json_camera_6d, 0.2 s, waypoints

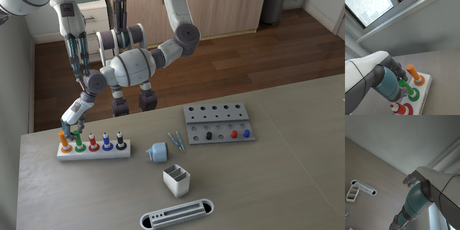R -270 -173 973, -1 71 70, 25 68 -69, 119, tips 21 -14 152, 30 130 154, 6 130 155. L -415 76 1402, -7 74 67, 60 -51 62, 15, tips 21 -39 153, 34 -73 155, 9 -75 153. Camera 1932, 1 -71 -70
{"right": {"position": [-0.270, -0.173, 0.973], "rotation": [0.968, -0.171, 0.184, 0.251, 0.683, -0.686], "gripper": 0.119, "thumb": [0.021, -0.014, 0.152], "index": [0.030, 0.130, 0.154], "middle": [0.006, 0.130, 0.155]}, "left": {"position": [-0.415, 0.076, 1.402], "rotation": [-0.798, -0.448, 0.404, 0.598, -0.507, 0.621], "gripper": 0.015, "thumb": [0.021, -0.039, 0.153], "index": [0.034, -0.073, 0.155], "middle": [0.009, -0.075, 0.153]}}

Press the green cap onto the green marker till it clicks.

{"right": {"position": [-0.271, -0.171, 0.972], "rotation": [0.965, -0.179, 0.193, 0.263, 0.681, -0.684], "gripper": 0.119, "thumb": [0.021, -0.014, 0.152], "index": [0.030, 0.130, 0.154], "middle": [0.006, 0.130, 0.155]}, "left": {"position": [-0.413, 0.076, 1.402], "rotation": [-0.797, -0.437, 0.416, 0.600, -0.504, 0.621], "gripper": 0.000, "thumb": [0.023, -0.061, 0.146], "index": [0.032, -0.061, 0.151], "middle": [0.009, -0.066, 0.150]}}
